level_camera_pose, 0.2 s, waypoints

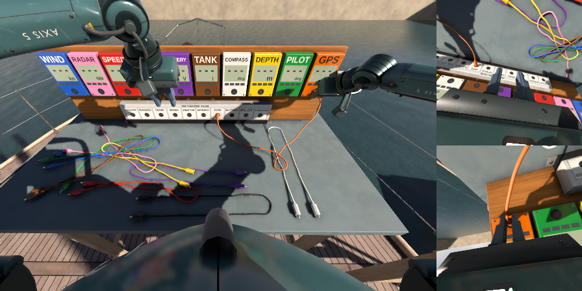R 367 287 539, 0 67 74, -100 0 0, 12. L -146 228 393, 0 94 35, -100 0 0, 31. Base. Head 0 46. Camera 440, 0 72 70, 100 0 0
R592572385500567574400500500012 L463557348500594535400500500031 B500500500 E500500

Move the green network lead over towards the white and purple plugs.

R592571388501566575400501500000 L463557349500594535400500500031
